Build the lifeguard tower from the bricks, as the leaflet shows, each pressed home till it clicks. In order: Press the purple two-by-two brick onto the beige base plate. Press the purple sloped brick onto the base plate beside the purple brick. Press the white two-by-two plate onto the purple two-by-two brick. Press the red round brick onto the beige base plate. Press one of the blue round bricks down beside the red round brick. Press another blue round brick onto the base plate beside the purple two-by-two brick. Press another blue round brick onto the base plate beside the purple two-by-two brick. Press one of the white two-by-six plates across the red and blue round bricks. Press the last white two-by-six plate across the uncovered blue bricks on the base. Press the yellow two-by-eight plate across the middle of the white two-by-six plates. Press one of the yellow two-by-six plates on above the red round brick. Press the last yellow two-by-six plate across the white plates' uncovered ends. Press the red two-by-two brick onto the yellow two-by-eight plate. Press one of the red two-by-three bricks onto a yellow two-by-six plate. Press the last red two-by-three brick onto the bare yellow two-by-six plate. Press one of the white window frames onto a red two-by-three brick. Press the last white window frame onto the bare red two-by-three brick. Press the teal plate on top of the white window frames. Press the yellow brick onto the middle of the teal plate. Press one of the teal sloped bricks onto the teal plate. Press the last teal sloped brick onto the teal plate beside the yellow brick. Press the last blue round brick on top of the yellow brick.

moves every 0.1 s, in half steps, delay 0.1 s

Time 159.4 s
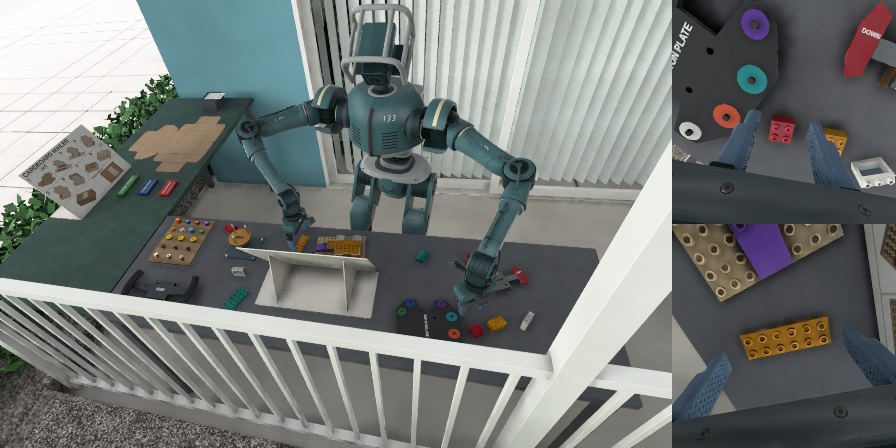C546 R424776499500600500465500406110e390684555 L564767397500600501594500534046e599691459

L513524472
L504516490
hold
hold
hold
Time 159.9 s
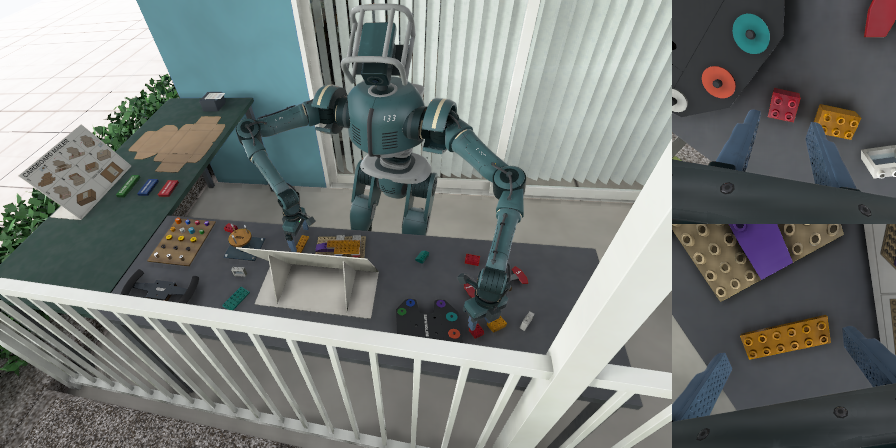C546 R424776499500600500465500406110e390684555 L567770391500600500593500537046e596693458

R498508500
R498516500
R498528500
R498534498500500500490
R498528498
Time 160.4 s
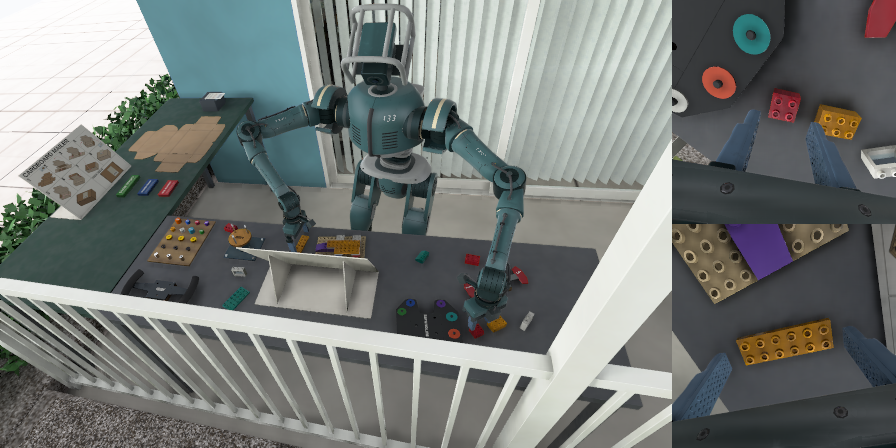C546 R423782499500600500465500406107e390687554 L567770391500600500593500537046e596693458

R498518500
hold
R500504500
hold
hold
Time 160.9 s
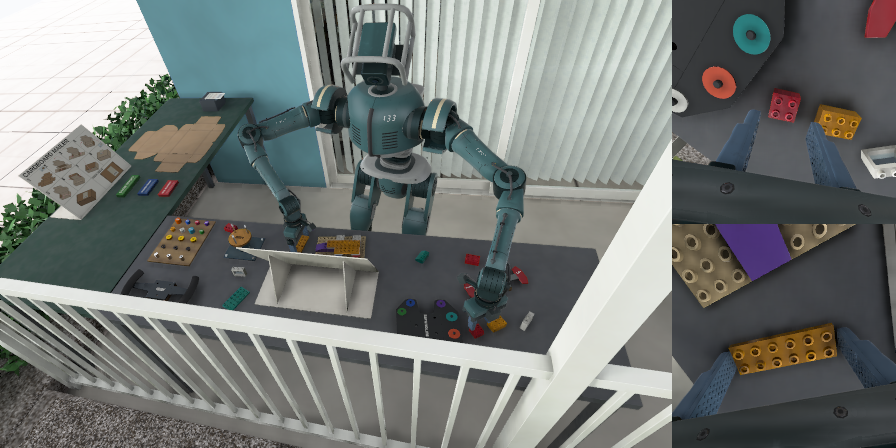C546 R423784499500600500465500406100e391688553 L567770391500600500593500537046e596693458

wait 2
R500498500500500500460
R500498500500500500460
R500490500500500500460
R500482500500502500490
R502474500500510500490
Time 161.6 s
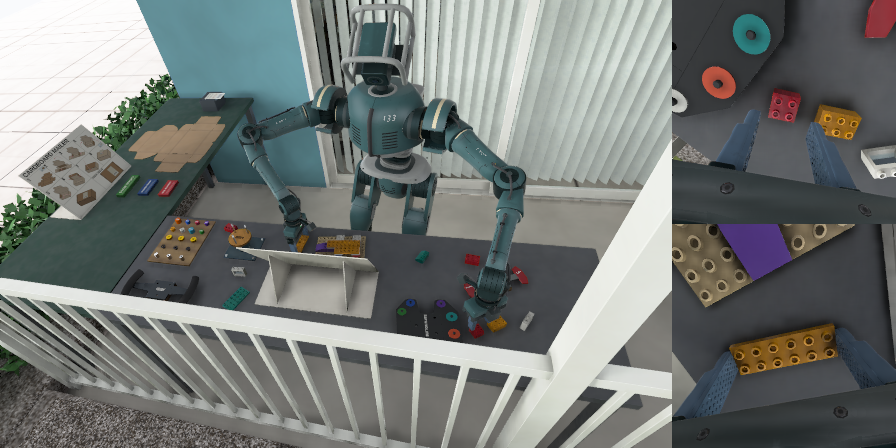C546 R423783499500600500465500406095e391688554 L567770391500600500593500537046e596693458

R506468500500520502490
R516462499500528502500e500478498
R526460497500532500500e504476494
R538464498500536500500
R546472500500538500500
